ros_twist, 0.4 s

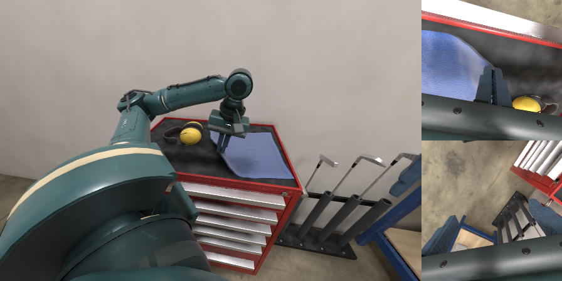R 400 -37 1159, 0 0 -100, 0 100 0, 110. L 323 361 1064, -8 16 -98, -70 69 18, 4. Camera 80 74 1338, 48 69 -54, 82 -57 0

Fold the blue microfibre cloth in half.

right_twist: {linear: {x: 0.000, y: 0.000, z: 0.000}, angular: {x: 0.00, y: 0.00, z: 0.00}}
right_gripper: {position: 0.110}
left_twist: {linear: {x: 0.105, y: -0.105, z: 0.075}, angular: {x: 0.25, y: 0.13, z: -0.05}}
left_gripper: {position: 0.000}
